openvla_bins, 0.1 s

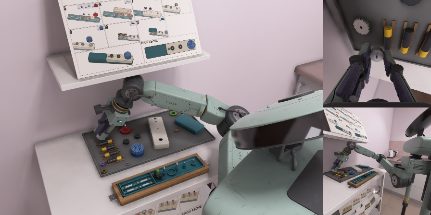R -218 92 1104, -51 64 57, 35 76 -54, 22. Base. Camera 1611, 1 -83 -55

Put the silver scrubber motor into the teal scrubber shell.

145 134 118 129 130 125 35 128 128 128
